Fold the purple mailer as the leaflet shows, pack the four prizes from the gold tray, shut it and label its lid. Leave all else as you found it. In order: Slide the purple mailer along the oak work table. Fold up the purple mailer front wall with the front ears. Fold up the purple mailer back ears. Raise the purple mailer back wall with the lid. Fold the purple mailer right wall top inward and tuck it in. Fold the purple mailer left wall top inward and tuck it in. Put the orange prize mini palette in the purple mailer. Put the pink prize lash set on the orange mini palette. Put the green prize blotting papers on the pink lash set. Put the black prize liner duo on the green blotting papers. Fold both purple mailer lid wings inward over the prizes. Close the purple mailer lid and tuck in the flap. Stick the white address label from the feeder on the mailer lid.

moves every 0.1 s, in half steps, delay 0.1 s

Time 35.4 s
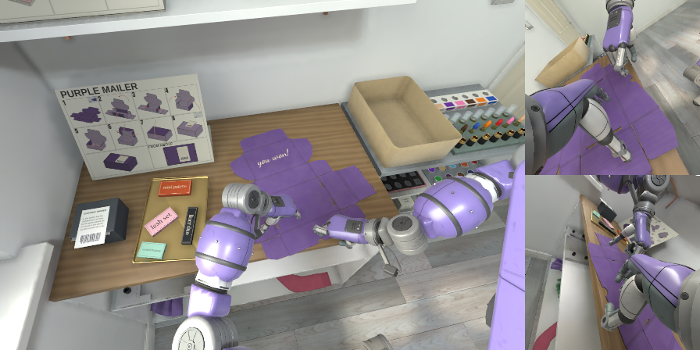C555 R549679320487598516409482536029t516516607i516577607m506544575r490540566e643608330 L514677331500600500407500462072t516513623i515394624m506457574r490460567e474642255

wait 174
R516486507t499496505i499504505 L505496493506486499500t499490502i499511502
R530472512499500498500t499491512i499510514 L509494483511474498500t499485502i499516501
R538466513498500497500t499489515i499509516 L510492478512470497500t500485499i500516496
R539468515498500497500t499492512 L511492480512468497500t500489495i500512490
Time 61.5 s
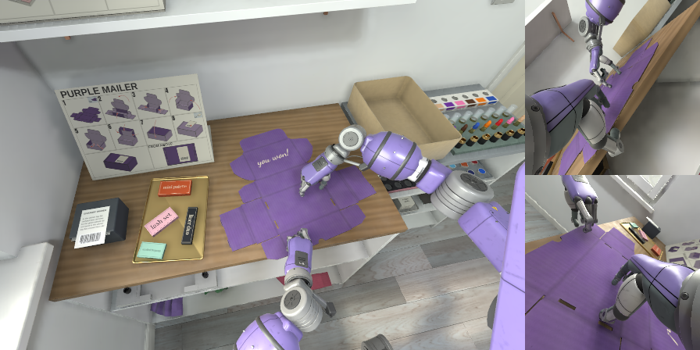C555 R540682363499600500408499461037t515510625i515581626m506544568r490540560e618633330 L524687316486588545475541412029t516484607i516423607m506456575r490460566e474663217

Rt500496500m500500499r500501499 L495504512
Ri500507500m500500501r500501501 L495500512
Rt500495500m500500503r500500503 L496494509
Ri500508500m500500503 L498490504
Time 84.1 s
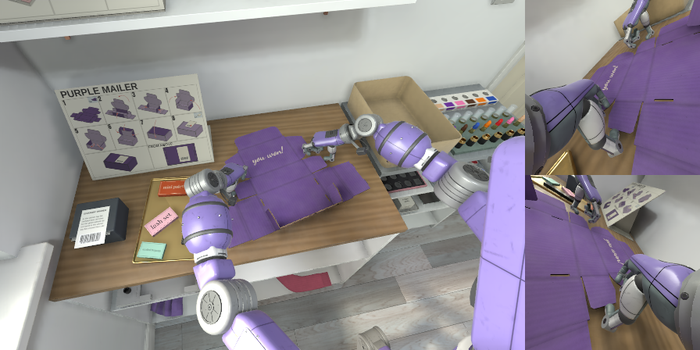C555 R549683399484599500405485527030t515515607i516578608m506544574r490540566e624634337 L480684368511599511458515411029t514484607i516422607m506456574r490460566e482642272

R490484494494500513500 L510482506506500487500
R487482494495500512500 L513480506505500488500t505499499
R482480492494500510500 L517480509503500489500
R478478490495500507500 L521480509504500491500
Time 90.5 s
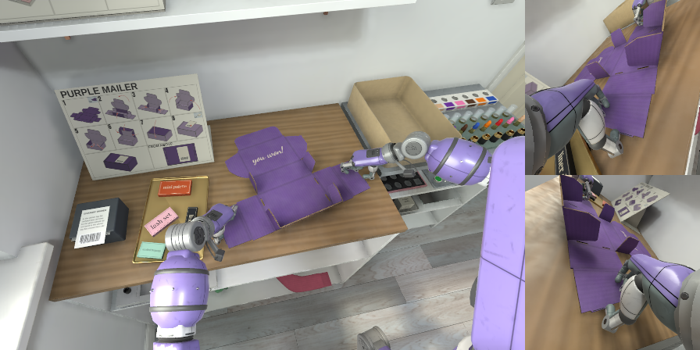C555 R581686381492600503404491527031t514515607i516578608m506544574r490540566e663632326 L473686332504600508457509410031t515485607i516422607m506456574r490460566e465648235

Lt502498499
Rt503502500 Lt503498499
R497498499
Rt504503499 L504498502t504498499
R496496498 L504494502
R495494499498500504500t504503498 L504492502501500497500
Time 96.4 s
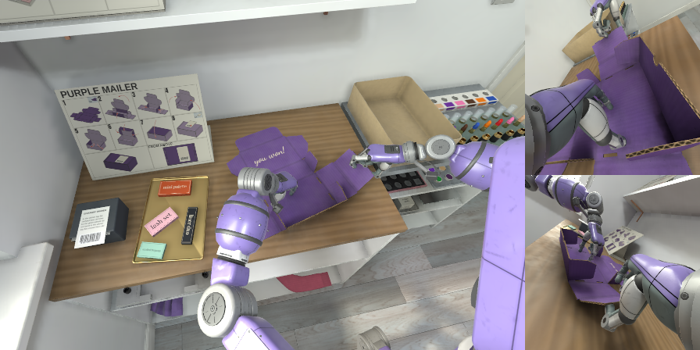C555 R576666372458591502411459521030t516516607i516578608m506544574r490540566e672631320 L517682355500600501426500432040t515492625i515418625m506456567r490459559e483646270

R448456498485498502500 Lt500503500i500493500m500500503r500500503
R443462498486500499500 Lm500501503r500501503
R444474495486500496500 Lt500503500
R443480494488500495500t501500500 Lt500503500i500496500m500500502r500501502
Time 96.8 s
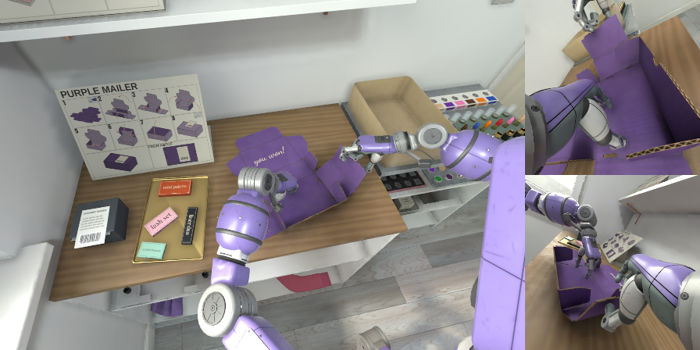C555 R565658371459591492411462525030t516516607i516578608m506544574r490540566e664629326 L517682355500600501426500432042t515493625i515415625m506457570r490459563e483646270

R446484494491500496500
R452490493494500497500 Lm500500502
R459494489 Lr500500501
R471496489e486490508 Li500496500
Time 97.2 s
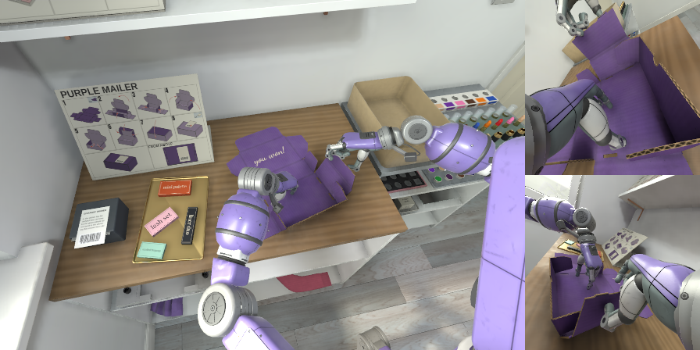C555 R555655368461591487410466527030t517516607i516578608m506544574r490540566e657628330 L517682355500600501426500432042t515493625i515415625m506457572r490460564e483646270

R508502507502500496500
R545510525505500493500 Lt500504500
R567522535505500488500
R571528535507500484500t500501500
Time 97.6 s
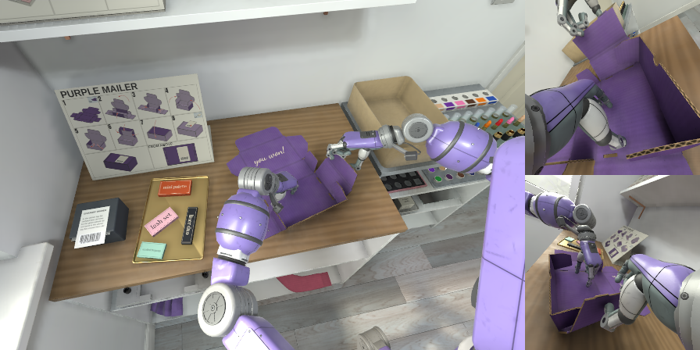C555 R560656371465593489409468526030t517516607i516578608m506544574r490540566e658626330 L517682355500600500426500432043t515493625i515413625m506457573r490460565e483645270

R565528532510500481500t499501500
R556518528512500477500
R532480519510500478500
R515446510508502482500t500499500e497460506
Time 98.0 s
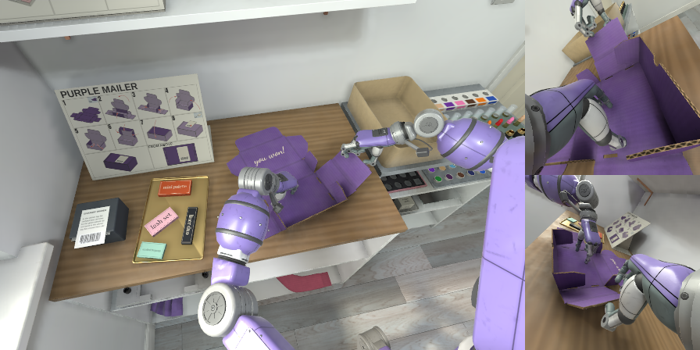C555 R574659378480598497405482524029t516517607i516578608m506544574r490540566e662624328 L517682355500600500426500432043t515493625i515413625m506457573r490460565e483646270

R505454504505502488500
hold
hold
R498502501
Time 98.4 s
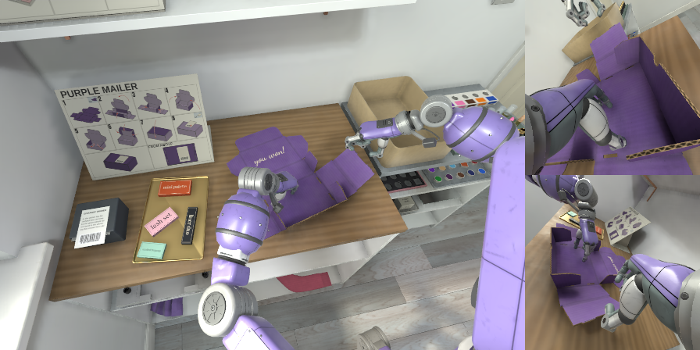C555 R575653378485599499404486524030t516516607i516578608m506544574r490540566e661620329 L517682355500600500426500432043t515493625i515413625m506457573r490460565e483646270

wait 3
R498502501
hold
hold
R499502503
Rt501499503i500503505m500500504r500499501
Rt502492512i500512514m499505523r500498513
Rt501483516i502522516m498528544r499507537
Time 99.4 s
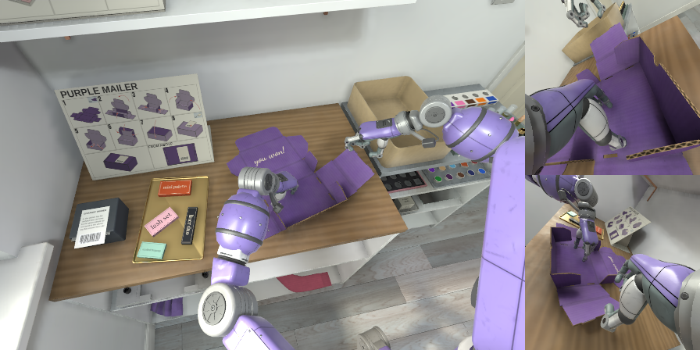C555 R575653379485599499404486524032t516515609i516580611m507543577r490540567e661620329 L517682355500600500426500432043t515493625i515413625m506457573r490460565e483646270

Rt495476512i504523510m497552544r497544553
Rt498480505i505514503m498551527r498561542
Ri503505500m501533509r499553518
Rt501496499m501518500r500531500
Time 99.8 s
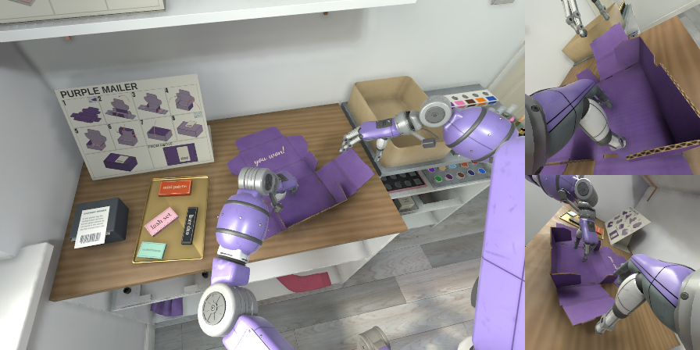C555 R575653379485599499404486524096t515489623i521605624m503597626r488593624e661620329 L517682355500600500426500432043t515493625i515413625m506457573r490460565e483646270

Rr500514498
L498512497t500499500i500502498
L498496497t501487499i501514497m500500499r500500499
R495500499500496500500 L499472498t502473497i502528494m500500497r500500497
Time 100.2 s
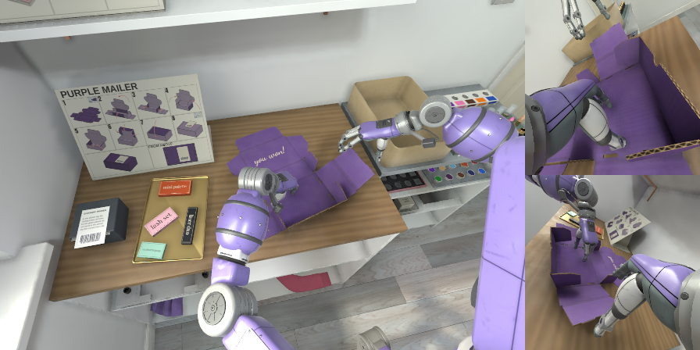C555 R575654379485599499404486524096t515488623i521604625m504606625r488607622e661620329 L517682355499600500426499432039t515491625i515417624m506457572r490460564e483645270

R473494481504484495500 L500436500t503463492i504533490
R451488464507472492500 L499412498i503523491m500500497r500500497
R437486456507466489500 L491404496502498499500t499527501i498476499m500500504r500500504
R434486455509464488500 L481410490502494496500t498533499i496473494
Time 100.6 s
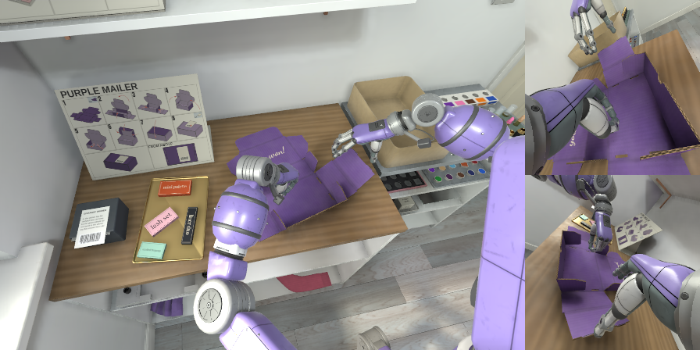C555 R566652372491600501401491507096t515488623i521604625m504606625r488607622e654619332 L517665354500600501427500432000t517463620i518442616m506457570r490460562e481639272

R437486456509464488500e440484524 L455442478503486494500t499523490i498480491
R461490472505478493500e464482514 L457480479501486495500t500501484i499495493
R485496490e487492505 L481498490t499499491i500500497e486498485
Lt499497498i500503499
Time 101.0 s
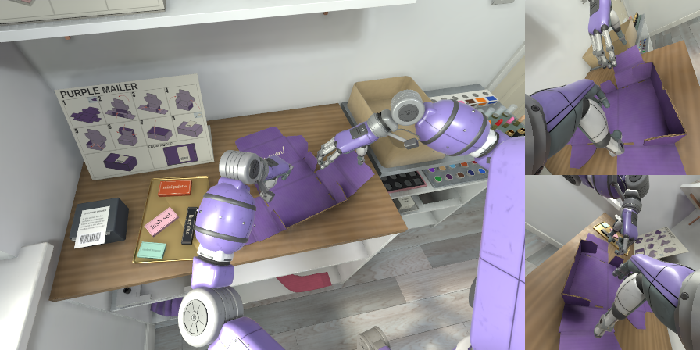C555 R557650366496600504401497489096t515488623i521604625m504606625r488607622e646617335 L510658351504600502432504426031t516485609i516421609m506457574r490460566e476637267

Lt500490499i502512496m500500498r500500498
Lt501499497i500500499m500500501r501500500
Lt501502497m500500501
Lm500500501r500500501
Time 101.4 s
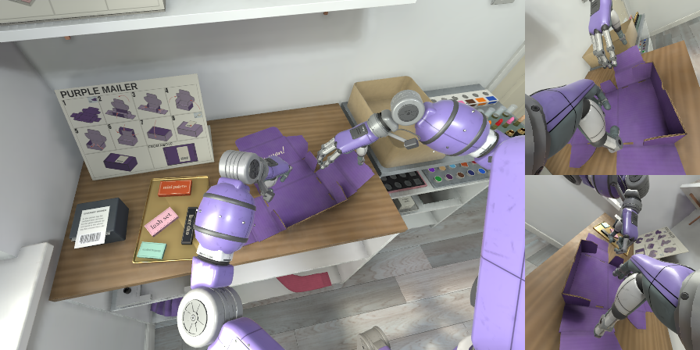C555 R557650366496600504401497489096t515488623i521604625m504606625r488607622e646617335 L510658351503600502432504427026t516482607i516425607m506457574r491460566e476636267

R497500499500498500500 L497500499t500502500
R488498491501492497500 L484498493501496497500
R473496481504486495500 L467498482502490496500
R450496466508478493500 L441504470505480493500
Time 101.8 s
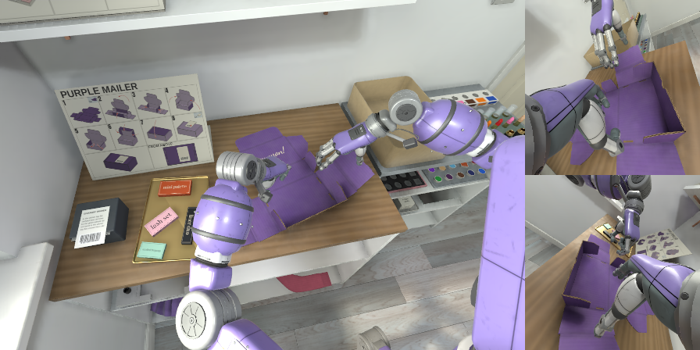C555 R555649365497600505401498484096t515488623i521604625m504606625r488607622e643616336 L507657349504600503435505424029t516484607i516422607m506457574r490460566e474637264

R434504455507472492500 L421510460507474489500
R428522456505478493500 L411512455507472489500
R435544464502488496500e448510507 L411514455506474490500
R454566476e467520503 L419524457506476490500
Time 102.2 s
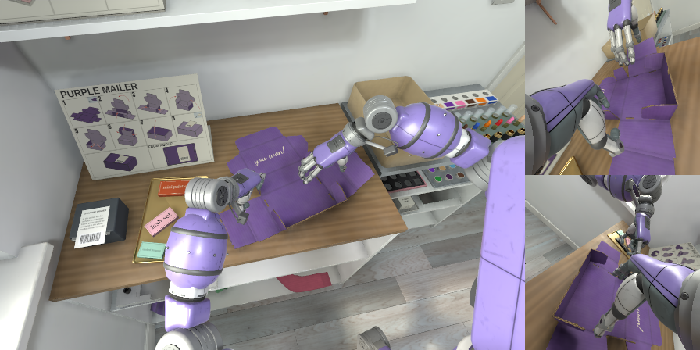C555 R541654356502600509405504469096t515488623i521604625m504606625r488607622e630617339 L489660340511599510452514413029t516484607i516422607m506457574r490460566e466640247

R471578487 L427540459504480491500
R487586494500500500500 L444560463501488495500
R496590498 L458576467
R500580500 L475572477e500516465
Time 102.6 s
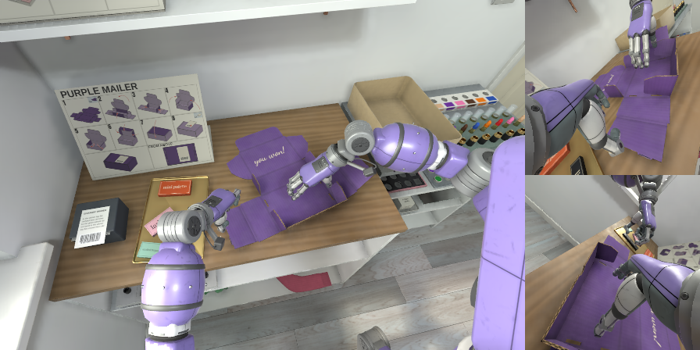C555 R537672354502600508405504469096t515488623i521604625m504606625r488607622e628626338 L476672332515598513462518409029t516484607i516422607m506457574r490460566e464644234

R500568500 L486558485
R500550500 L494530494
R500534500 L499510498500500500500
R502520499
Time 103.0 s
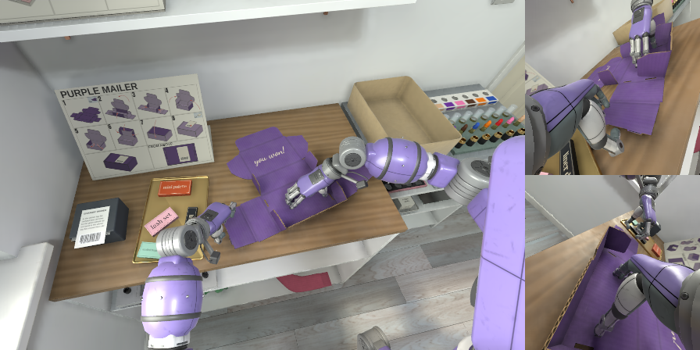C555 R536682354500600509405503469096t515488623i521604625m505605624r488607622e628631337 L474679330515598513462518409029t516484607i516422607m506457574r490460566e464646231

Rm499502501
hold
Ri501502499
Rm499502502
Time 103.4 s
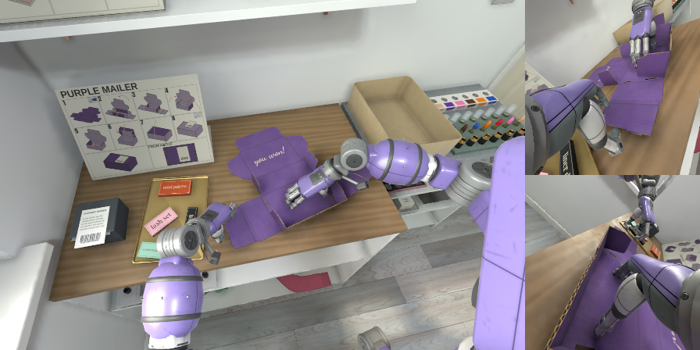C555 R536682354499600509405501469096t515487623i521604625m504605624r488607622e629632337 L474679330514598513461518409029t516484607i516422607m506457574r490460566e464646231

hold
Ri501504499m499503502 L498502504
hold
Ri500503499m499504501
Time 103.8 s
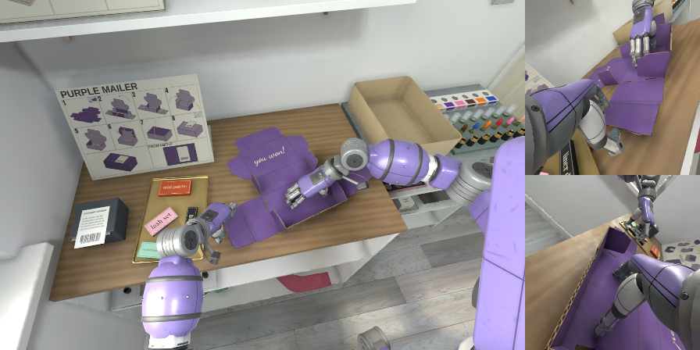C555 R536682354498600509405501469096t515487623i521604625m504605625r488607622e629632337 L474679330514598513462518409029t516484607i516422607m506457574r490460566e464646231

hold
hold
Rm499505500 L499522503502500496500
L502540503503500494500
L505534504503500494500
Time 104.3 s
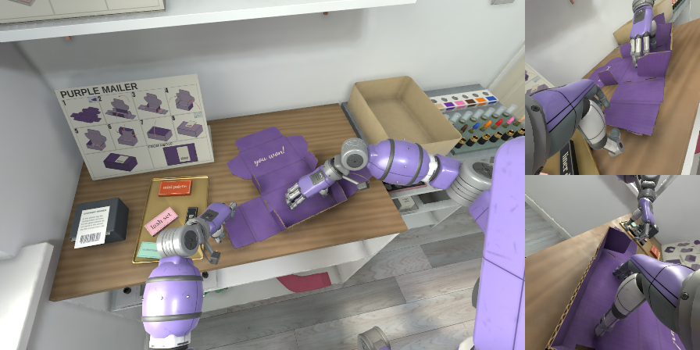C555 R537682354498600508405501469096t515487623i521605624m504605625r488607622e629632337 L475682331516598514462520410029t516484607i516422607m506457574r490460566e465648231

L506512506501500495500
Rm499505500 L508504507501500495500
L508500507502500496500
Rm499506500 L507496505502500496500
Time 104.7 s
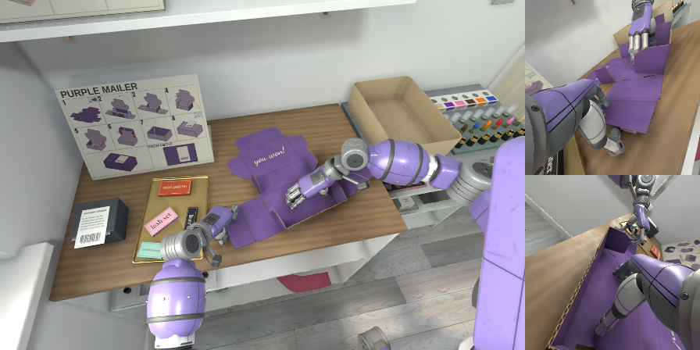C555 R537682354498600508405501469096t515487623i521605624m504605625r488607622e629632337 L476685332520597516463522410029t516484607i516422607m506457574r490460566e466650231

L505488504502500496500
L506480506501500495500
L508472507501500495500
L512462509503500494500
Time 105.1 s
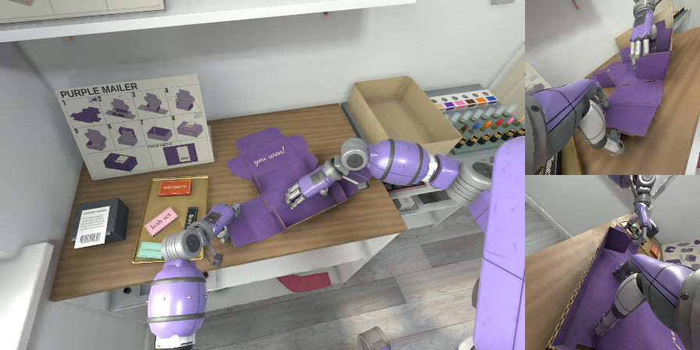C555 R537682354498600508405501469096t515487623i521605624m504606625r488607622e629632337 L478681333523596517463525410029t516484607i516422607m506457574r490460566e466649232

L515456510503500494500
Rm499507500 L520452511504500491500
L527446514504500491500
L531448517504500491500
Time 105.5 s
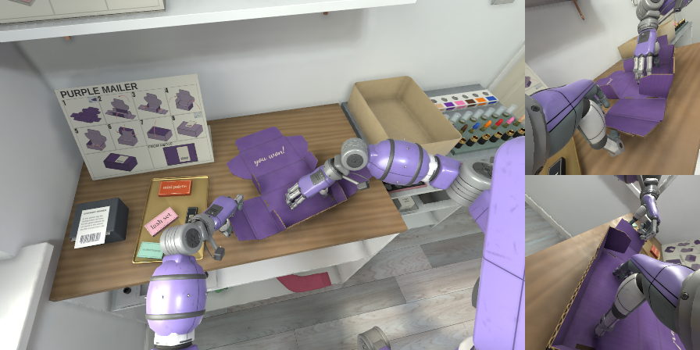C555 R537682354498600508405501469096t515487623i521605624m504606625r488607622e629632337 L483671335528594520465530411029t516484607i516422607m506457574r490460566e465648233

L534452519502500492500
L541458522503500494500e499488522
L545464525502500496500
Rm498507500 L546470524t500500499
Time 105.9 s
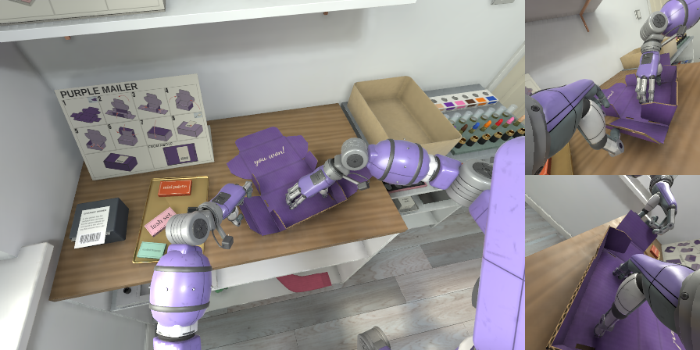C555 R537682354498600508405501469096t515487623i521605624m504606625r488607622e629632337 L491661339533592523466534412029t516484607i516422607m506457574r490460566e465646238

L546478524
L542484524
Rm499508500 L539490523
L535494521
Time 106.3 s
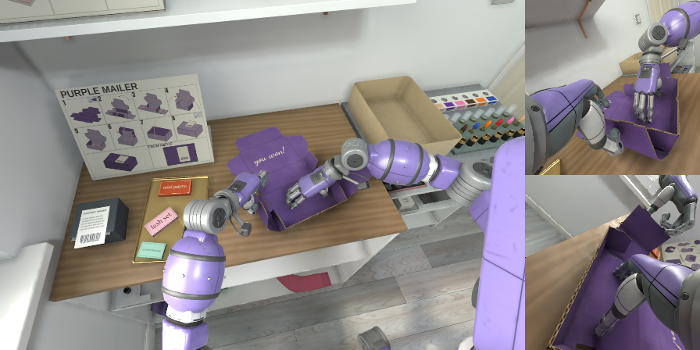C555 R537682354498600508405501469096t515488623i521605624m504606625r488607622e629632337 L500656343533592523467534412029t516484607i516422607m506457574r490460566e467645243

L525498515
L489504497499500503500
L453510479497500506500
L431520469494500510500
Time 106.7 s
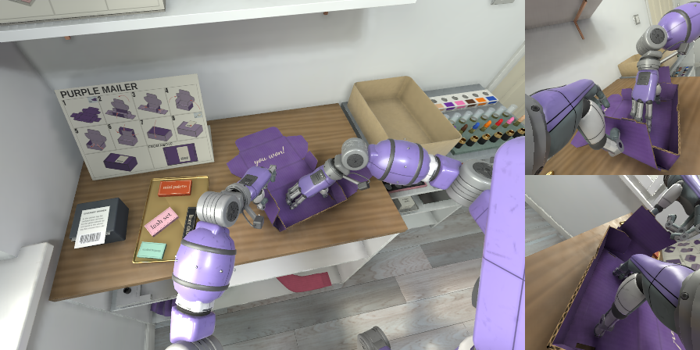C555 R537682354498600508405501469096t515488623i521605624m504607626r488607622e629632337 L504655345532592522466533412029t516483607i516422607m506457574r490460566e468645246

L427528466492500514500
L435530471490500519500t501501500
L444520475488500523500
Rm499506499 L461482485488500523500t500501500
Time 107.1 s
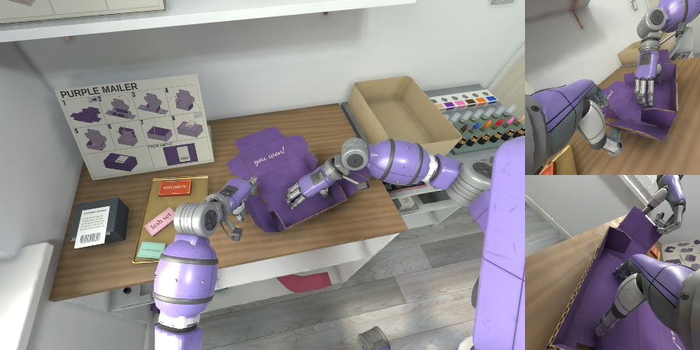C555 R537682354498600508405501469096t515488623i521605624m504607626r488607622e629632337 L488661337520597516463523410029t516484607i516422607m506457574r490460566e464642239

L480448493489500518500
L493456500494500510500
Rm499504500 L498486501
Rm499503500
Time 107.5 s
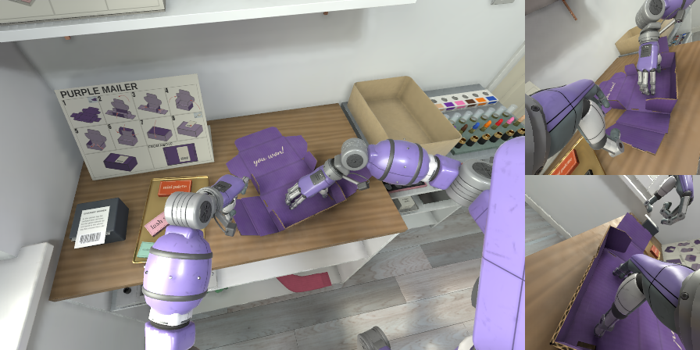C555 R537682354498600508405501469096t515488623i521606624m504609625r488607622e629632337 L484653335510599511461514409030t516484607i516422607m506457574r490460566e463637241

Rm499502501
hold
Rm500501501 Lt501501504i500497506m500500504r500500501
Lt503508512i500488515m499497521r500502513
Rm500501501 Lt500518516i502478516m498475542r498488541
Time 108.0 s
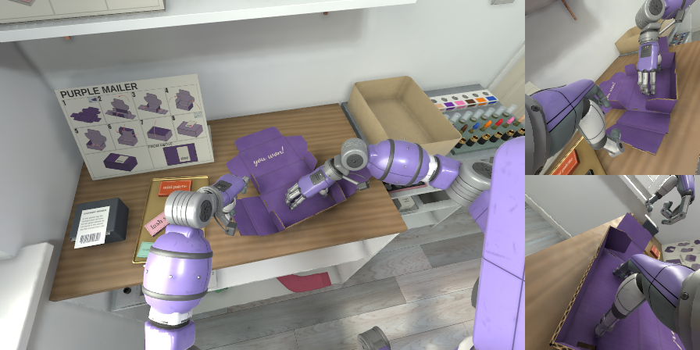C555 R537682354498600508405501469096t515488623i521606624m503609625r488607622e629632337 L484653335510599511461514409031t516485609i516420611m506457577r490460567e463637241

Rm500500501 L498500501t498523512i504477509m498451544r497456553
Lt498519505i505486503m499442529r497439541
Lt500511500m500465511r499450516
Rm500499501 L498502501t499504499i502499500m500481500r501472500
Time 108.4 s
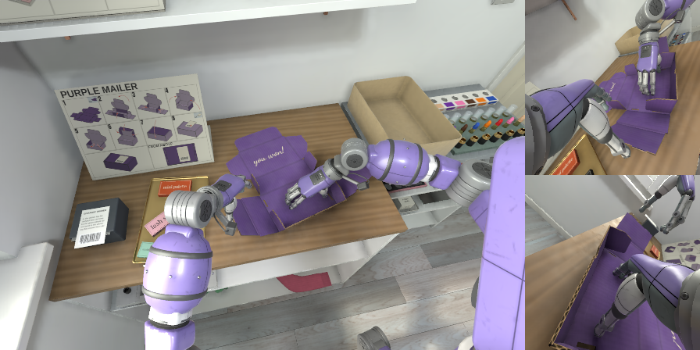C555 R536682354498600508405501469096t515488623i521606624m504608625r488607622e629632337 L484653335510599511461514409095t516510624i520394624m504405626r487413624e463637241

Lm500493499r501487498
L500502504t499497501i500503501m500500499r500499499
Rm500499501 L505500520499506503500t500491501i500508501m500509500r500509499
Rm500498502 L509496536499514505500t500486501i500512501m500512500r500511500
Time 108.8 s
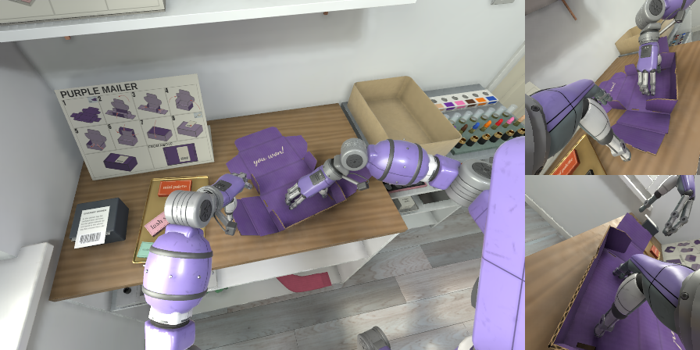C555 R536682354498600509405501469096t515488623i521606624m503608625r488607622e629632337 L484653337509599511459514410094t515508624i521399626m504399625r488400622e464637243

L512494544499516505500t500487500m500512500r500511500
Rm501498502 L512496544499516505500t500489500i500504498m500512500r500512500e518482554
L513496546499518505500t500489500i500505499m500512500r500511500
R503516501 L510494545499516505500t500486500i500509499m500512500r500511500
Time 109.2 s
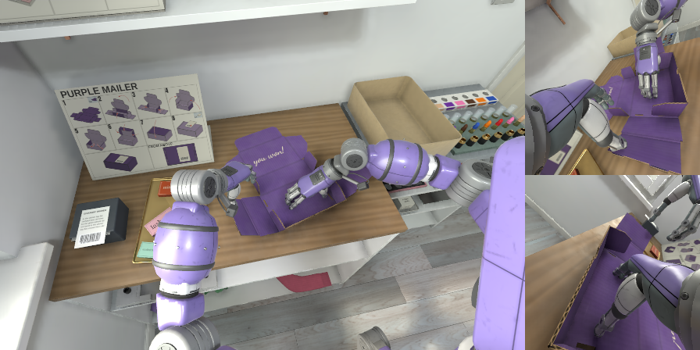C555 R536682354498600509405501469096t515488623i521606624m504608625r488607622e629632337 L487652346507599508447510416065t515492625i521410626m504415625r488415622e468634255

Rm500497501 L510494545499516505500t500488500i500511500m500512500r500512500
L510494545499516505500t500490500i500511500m500512500r500512500
L513496546499516505500t500491500i500512500m500512500r500512500
L513496546500516507500t500491500i500512500m500505500r500505500
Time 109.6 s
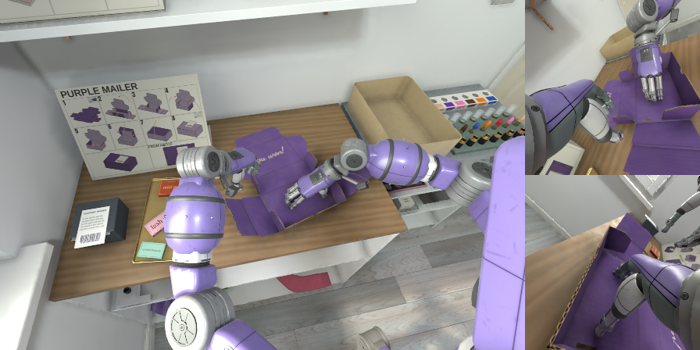C555 R536682354498600509405501469096t515488623i521606624m504607625r488607622e629632337 L489651356504600506437507423037t515479625i521424626m504430626r488429622e474629268

L512498544498516508500t500501500i500505500m500501500r500503500
L511502542497516506500t501491498i500505499m500504499r500502500
Rm501496502 L511512542499516505500t500499500i500503500m500503500
L510524538500514504500t500492498i500505499m500502499
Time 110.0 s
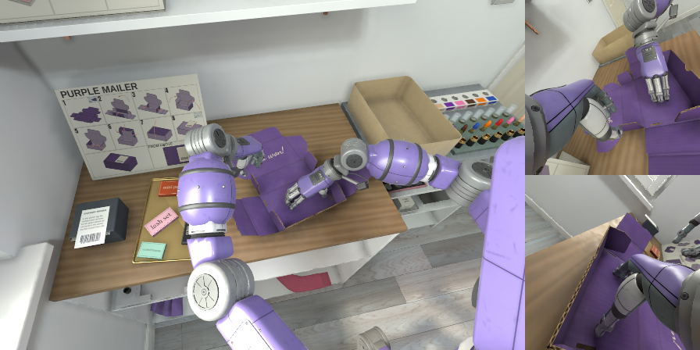C555 R536682354498600509405501469096t515488623i521606624m504607625r488607622e629632337 L492651365500600504427503431024t516472624i521432625m504434625r488433622e484623279

L507536528500510504500t501481494i500512497m500505498
L503544517499506503500t500499500i500501500m500501500
L500546507t501493498i500504499m500503499
Rm500495502 L499548503t499511503i500495502m500497501
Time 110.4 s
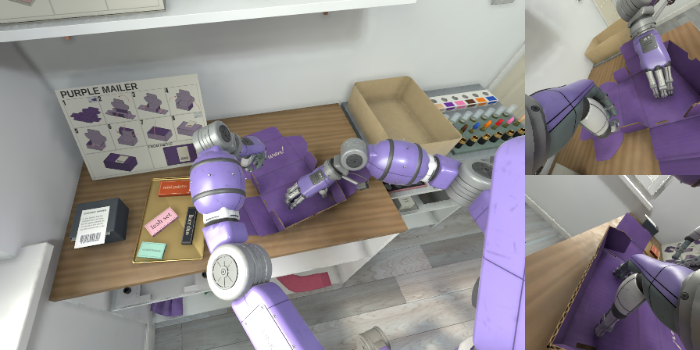C555 R536682354498600509405501469096t515488623i521606624m504607625r488607622e629632337 L493660369498600504424501435012t516464622i521437624m504437624r488433622e490623284

L498550501t499508502
L497548502
L498542501
Rm500495502 L499534503
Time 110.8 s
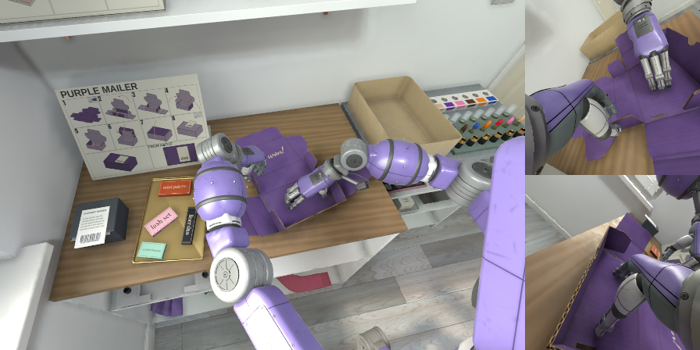C555 R536682354498600509405501469096t515488623i521606624m504607625r488607622e629632337 L493669369498600504424501435022t515472624i521435625m504434625r488433622e490628283

L500528500
L500522500
L499512503
Rm500494502 L499506503
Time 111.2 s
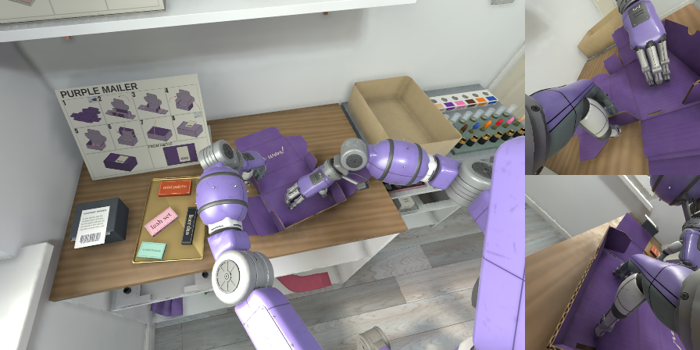C555 R536682354498600509405501469096t515488623i521606624m504607625r488607622e629632337 L493674368498600504424501435023t515472624i521435625m504434625r488433622e491631283

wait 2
Lt500497500i500503500m500502500r500503500
Rm501494502 L501500502t500495500i500505500m500504500r500506500
Li500505500
Lt500496500i500505500m500504500r500506500
